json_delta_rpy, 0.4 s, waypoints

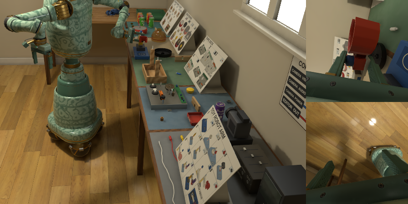R 127 -638 248, 1 1 -100, -94 35 0, 110. L 503 242 169, 94 28 -17, -17 -2 -99, 46. Base. Camera 1015 -2149 982, -14 86 -50, 98 19 6

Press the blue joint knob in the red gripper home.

{"right": {"position": {"x": -0.3, "y": -0.2, "z": -0.1}, "rotation": {"roll": 0.4, "pitch": 0.1, "yaw": 0.3}}, "left": {"position": {"x": 0.4, "y": 0.0, "z": 0.7}, "rotation": {"roll": 0.1, "pitch": 0.4, "yaw": 0.1}, "grip": 0.55}, "base": {"forward": -0.5, "left": 0.3, "turn_left": 0.0}}
